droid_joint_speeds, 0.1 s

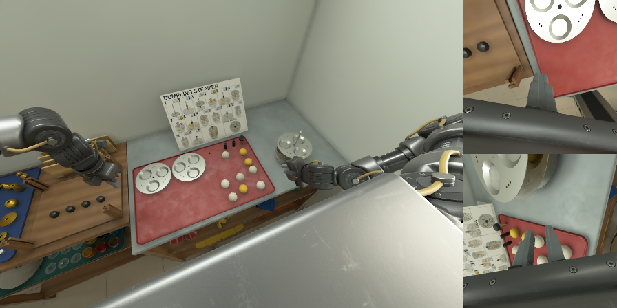R joints 50 74 -118 133 30 -57 -27, 373 -387 118, 63 -3 -77, -77 -17 -62, 19. L joints 96 33 -117 100 -66 1 -55, 521 267 188, 0 0 -100, -50 -87 0, 0. Torso joints 860. Base. Head -22 54. Camera 118 -27 746, 54 -22 -81, -37 -93 0

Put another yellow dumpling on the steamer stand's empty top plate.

[1.12, -0.50, -0.51, 0.02, -2.22, -0.37, 2.18, 0.83, -0.01, 0.00, 0.00, -0.02, 0.01, 0.00, -0.02, 1.00, 0.005, 0.000, 0.000, 0.00, 0.00, 0.00]
